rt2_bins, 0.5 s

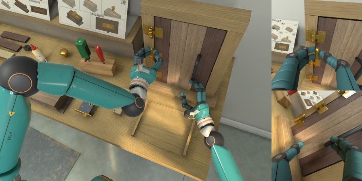R 645 -152 966, 78 63 2, 26 -36 89, 75, tips 0 -46 146, 12 45 146, -12 48 147. L 634 8 1158, 99 12 -10, 13 -99 4, 9, tips 0 15 146, 12 -12 147, -12 -10 147. Base. Camera 179 -178 1714, 44 27 -86, 38 -92 -10

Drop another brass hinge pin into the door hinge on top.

0 128 128 128 128 128 128 105 128 128 128 128 128 128 128 128 128 154 128 146 129 128 126 255 128 128 128 128 128 128 128 128 128 128 128 128
